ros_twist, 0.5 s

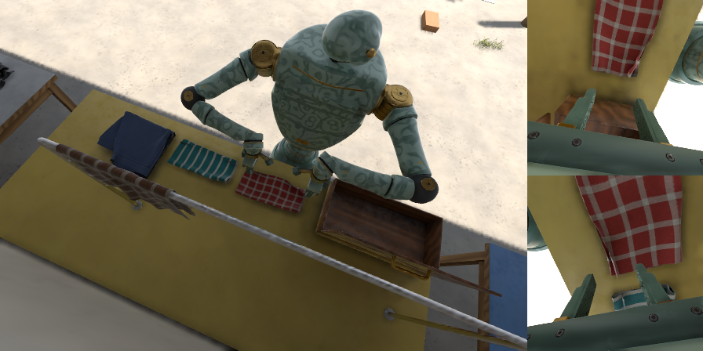R 324 -172 76, 3 1 -100, 100 1 3, 59. L 364 103 180, 1 1 -100, -100 -2 -1, 56. Base. Camera 771 2 1073, -39 -10 -92, -38 92 6

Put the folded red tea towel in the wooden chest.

right_twist: {linear: {x: -0.005, y: 0.009, z: -0.010}, angular: {x: 0.00, y: -0.02, z: 0.02}}
right_gripper: {position: 0.059}
left_twist: {linear: {x: -0.060, y: -0.052, z: -0.165}, angular: {x: 0.01, y: -0.04, z: -0.01}}
left_gripper: {position: 0.059}
cmd_vel: {linear: {x: 0.000, y: 0.000}, angular: {z: 0.000}}
